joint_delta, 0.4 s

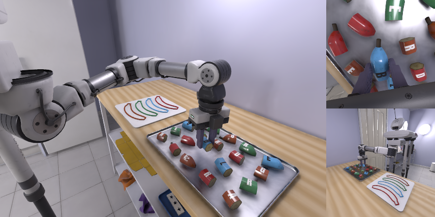R joints -31 99 83 111 80 94 23, 656 -192 63, 0 0 -100, 97 -23 0, 32. Torso joints 568. Base. Camera 326 -458 379, 49 76 -43, 84 -55 -2

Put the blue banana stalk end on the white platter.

R388506464526479525593499 B500500500
